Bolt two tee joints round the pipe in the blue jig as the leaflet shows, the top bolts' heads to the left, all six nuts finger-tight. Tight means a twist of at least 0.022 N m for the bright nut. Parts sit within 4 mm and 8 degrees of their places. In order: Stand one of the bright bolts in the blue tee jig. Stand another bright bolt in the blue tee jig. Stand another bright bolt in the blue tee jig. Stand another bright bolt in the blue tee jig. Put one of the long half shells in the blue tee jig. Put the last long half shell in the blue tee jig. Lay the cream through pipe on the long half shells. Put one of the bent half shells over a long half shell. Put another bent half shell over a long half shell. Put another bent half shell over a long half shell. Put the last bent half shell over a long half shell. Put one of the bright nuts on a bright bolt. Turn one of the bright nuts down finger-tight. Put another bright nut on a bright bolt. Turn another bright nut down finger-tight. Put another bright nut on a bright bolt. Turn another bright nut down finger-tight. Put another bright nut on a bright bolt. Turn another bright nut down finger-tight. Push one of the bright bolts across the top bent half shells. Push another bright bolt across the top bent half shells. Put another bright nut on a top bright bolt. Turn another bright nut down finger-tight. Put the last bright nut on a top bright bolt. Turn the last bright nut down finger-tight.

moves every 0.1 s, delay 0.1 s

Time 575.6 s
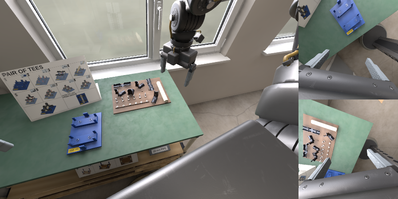C550 R528583347500600500570500429110e592500334 L397583285500600500582500442110e366501237

B500500572
B500500566
B500500558
B500500551
L501500501 B500500542
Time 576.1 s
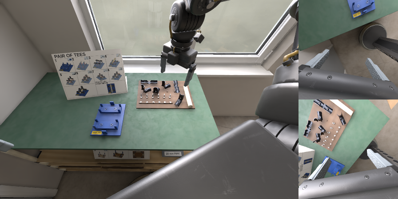C550 R529583347500600500570500429110e591500335 L397583285500600500582500442110e366501236

R501500500 B500500532
R502500500 B500500523
L501499501 B500500512
R502500500 L502499501
hold
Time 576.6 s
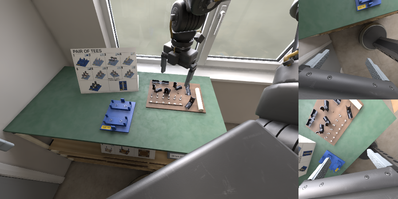C550 R529583347500600500570500429110e589500337 L397583286500600500582500442110e366501234

hold
hold
hold
R505511506500496500460
R512525514500492500460
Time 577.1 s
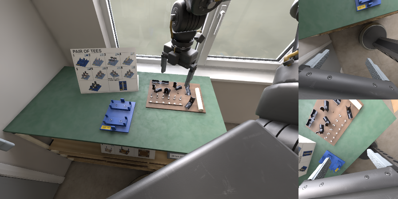C550 R529583347500600500571500429110e589500337 L397583286500600500582500442110e366500234

R518539522500489500460
R522546527500487500460
R523551529500485500460e512532513
R523551529500484500461e511531511
R523551529501484500500e511535511
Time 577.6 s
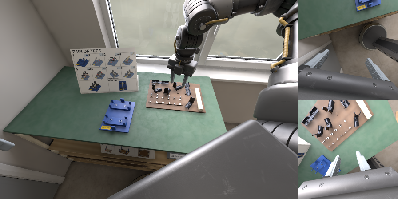C550 R538604358500600499584500446040e593512342 L397583286500600500582500442110e365500233

R523551529501484500500e513541511
R524552529501484500500e512544510
R524551529501485500500e512542507
R522549528501485501500e509539505
R520546526501486500500e504537505
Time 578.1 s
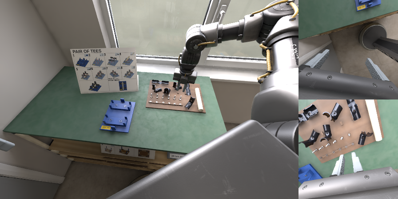C550 R549627371500600499595500468022e598532348 L397583286500600500582500442110e365500233

R517540521501488500500
R512534516501490500500
R507526509501493500500e500521502
R503520504e502520501
R501511501e502511500
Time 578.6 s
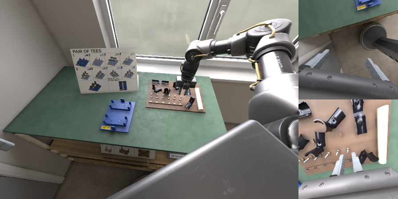C550 R557647381500600500599500488022e599546350 L397583286500600500582500442110e366500233

hold
hold
hold
hold
R499509500500500501500
R499517500
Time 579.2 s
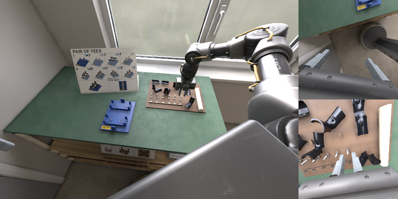C550 R557649381500600500599500488022e599549350 L397583286500600500582500442110e366500234

R499516500
R499508500500500500478
hold
R500500500
hold
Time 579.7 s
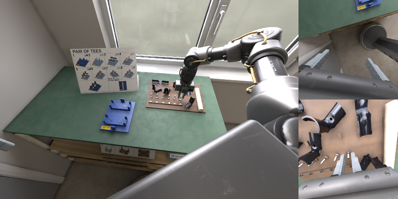C550 R556655381500600500599500488011e598552350 L397583286500600500582500442110e366500233

R500500500
hold
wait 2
R499484500
R496467499
R483455498
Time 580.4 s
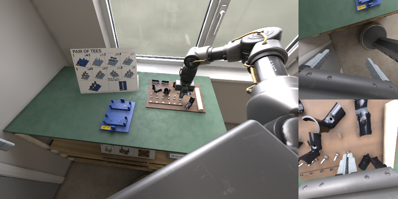C550 R556653381500600500599500488004e599551350 L397583286500600500582500442110e366500233

R468454495e484474505
R452462493e467477511
R441473491e456484514
R435486490e448492515
R434493490499500500500e445495513
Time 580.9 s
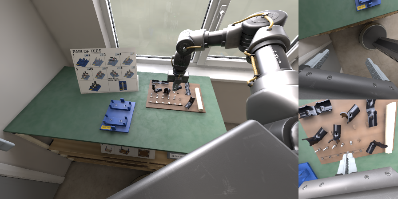C550 R542635379499600501599501488004e589541353 L397583286500600500582500442110e365500234

R434499490e442500511
R434502490e441501507
R433504490
R433506490
R433506489
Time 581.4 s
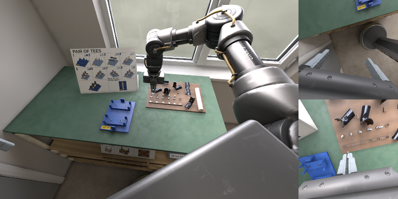C550 R506632374500600499599500488004e560540358 L397583286500600500582500442110e366500233

R433507489
R435507490
R435507490
R436507490
R439508491
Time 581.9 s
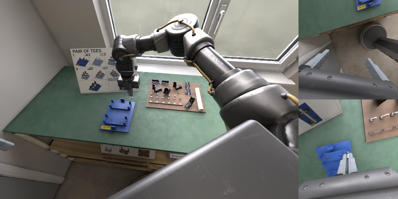C550 R473636369500600499599500488004e527545353 L397582286500600500582500442110e366500233

R449511492
R461516494
R479518497
R492519500
R500513502
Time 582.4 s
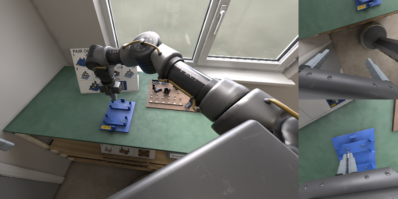C550 R450642366500600499599500488004e502553340 L397583286500600500582500442110e366500234

R501507501
hold
hold
hold
hold
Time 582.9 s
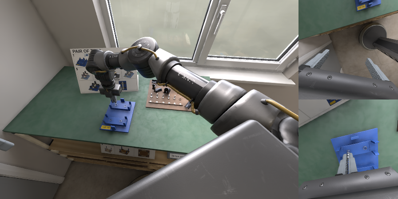C550 R449646366500600500599500488004e501556339 L397582286500600500582500442110e366500233

R501500500
R501502500
R500504499
R500505499
R500504499
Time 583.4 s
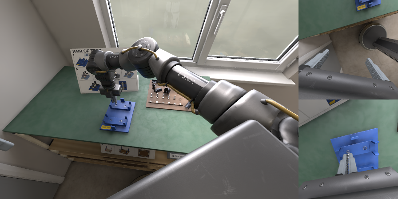C550 R449646366500600500599500488004e501556339 L397582286500600500582500442110e366500233

R500504500
R500504500
R500504500
R500503500
R500502500
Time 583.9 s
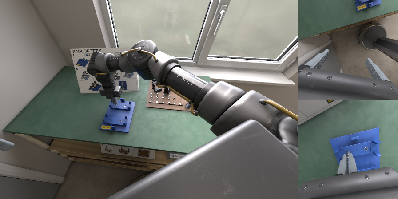C550 R449649366500600500599500488004e501558339 L397582286500600500582500442110e366500233

hold
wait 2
R501500500500500500518
hold
hold
R500500500
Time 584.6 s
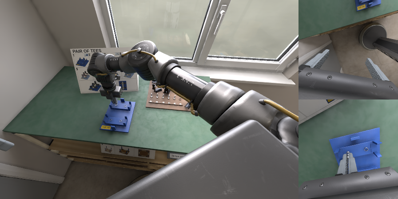C550 R450650366500600500599500488006e501558339 L397583286500600500582500442110e366500233

hold
hold
R501493500
R504482500
R516476503
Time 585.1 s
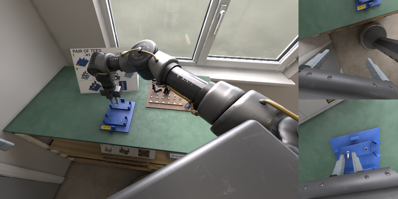C550 R450648366500600500599500488022e501558339 L397583286500600500582500442110e366500233

R534480506e540477527
R550489509e554480533
R561496511
R565500512
R565502512
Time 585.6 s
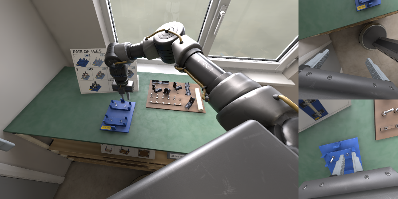C550 R470642369500600500599500488022e521549351 L397583286500600500582500442110e365501234

R565502512
R565502511
R566502511
R565502511
R564502512e554495499
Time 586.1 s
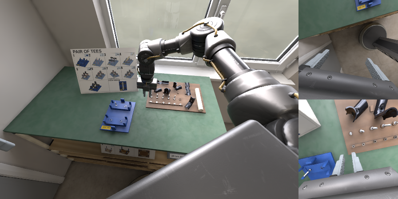C550 R503643375499600500599501488022e553548359 L397583286500600500582500442110e365501234

R564502512
R564502511
R562502510
R556504509
R547507508
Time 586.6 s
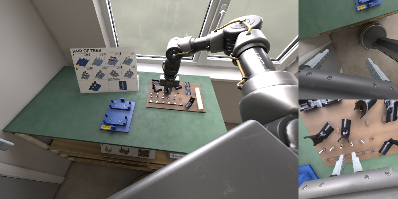C550 R535643380499600500599501488022e581546356 L397582286500600500582500442110e366500233

R533510506
R518513504
R508512502
hold
hold
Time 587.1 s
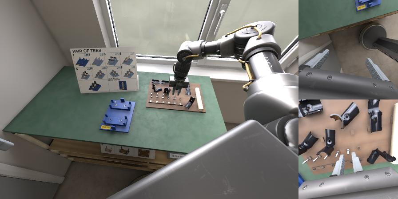C550 R547648382500600499599500488022e591549353 L397582286500600500582500442110e366500233

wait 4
R499500500
hold
hold
hold
R500509500e497501502
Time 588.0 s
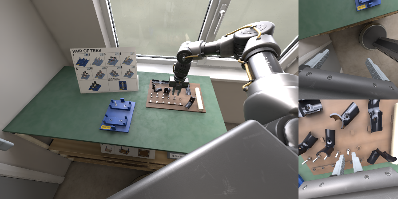C550 R547648382500600500599500488022e591549353 L397582286500600500582500442110e366500233

R499517500
R499516500
R500509500500500500478
hold
hold
